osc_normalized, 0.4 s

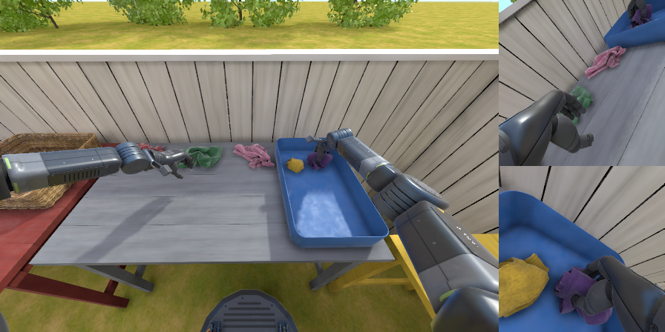R 702 -337 821, -3 1 -100, 99 -17 -3, 20, tips 15 28 125, 21 63 125, 4 62 125, -12 58 122, -28 59 109. L 558 261 891, 15 -8 -99, -87 46 -17, 40, tips 15 -19 125, 21 -74 126, 4 -75 126, -12 -75 122, -28 -77 109. Base. Head 0 43. Camera 95 0 1387, 70 0 -71, 0 -100 0

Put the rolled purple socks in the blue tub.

[0.020, -0.002, -0.005, 0.008, 0.029, 0.003, 0.63, 0.000, 0.000, 0.000, 0.000, 0.000, 0.000, 0.000, 0.000, 0.000, 0.000, 0.000, 0.000, 0.000, 0.000, 0.000, 0.001, 0.002, -0.001, 0.000, 0.000, 0.000, 0.15, 0.000, 0.000, 0.000, 0.000, 0.000, 0.000, 0.000, 0.000, 0.000, 0.000, 0.000, 0.000, 0.000, 0.000, 0.000, 0.000, 0.000, 0.000, 0.000, 0.000]
